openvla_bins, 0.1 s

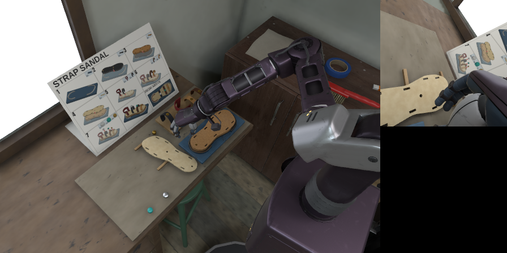R -18 25 1036, -3 58 81, -100 -1 -3, 28, tips 12 19 105, 20 59 106, 5 61 106, -8 34 55, -18 33 50. Base. Camera 960, 3 -58 -81

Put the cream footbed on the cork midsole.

125 130 128 127 121 122 255 128 124 127 126 133 127 128 133 128 128 128 128 128 128 128 128 128 128
